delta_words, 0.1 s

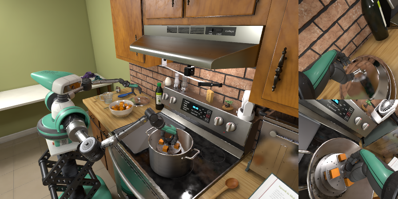R 90 628 788, -1 100 0, 96 1 27, 18, tips 14 30 124, 21 63 125, 4 62 124, -13 59 121, -28 61 109. L -140 699 1659, 29 95 8, -92 30 -25, 34, tips 15 -22 124, 21 -71 125, 4 -72 125, -13 -72 121, -27 -75 109. Base. Camera 784, -1 42 91, 100 3 0

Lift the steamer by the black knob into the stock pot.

R left 2 down 18 tipaway 0 close 16t503523492i500484495m501492496r500500500l500500500 L left 1 tipaway 0t500500500i500501500m500501500r500500500l500499500 B500500500
